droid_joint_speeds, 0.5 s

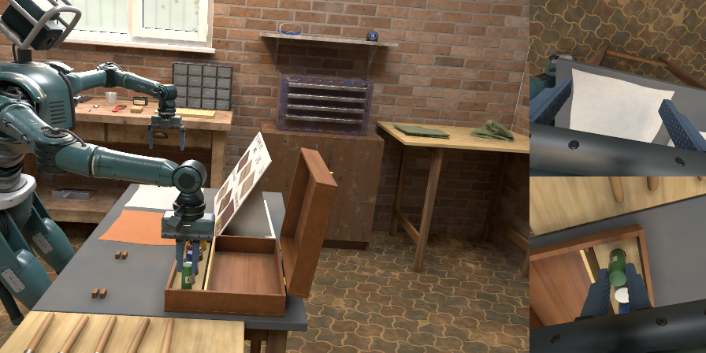R joints 74 56 -73 44 -99 86 -96, 522 -560 895, 0 0 -100, -99 11 0, 20. L joints 103 68 -107 108 -88 83 -57, 427 335 955, 1 0 -100, 99 -11 1, 110. Torso joints 396. Base. Camera 521 -1559 1404, 15 95 -28, 99 -14 7

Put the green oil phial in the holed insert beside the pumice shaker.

[-0.05, -0.01, 0.00, -0.02, 0.00, -0.06, 0.00, 0.85, 0.00, 0.00, 0.00, 0.00, 0.00, 0.00, 0.00, 0.00, 0.000, 0.000, 0.000, 0.000]
